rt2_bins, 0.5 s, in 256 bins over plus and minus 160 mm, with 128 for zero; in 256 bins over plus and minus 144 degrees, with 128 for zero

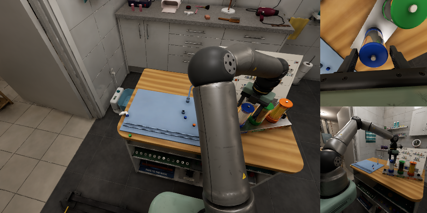R 543 -126 151, 1 0 -100, -50 -87 -1, 67. Base. Camera 8 167 713, 63 14 -77, 22 -98 0

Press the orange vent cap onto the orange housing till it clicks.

0 124 149 171 128 128 142 99 128 128 128
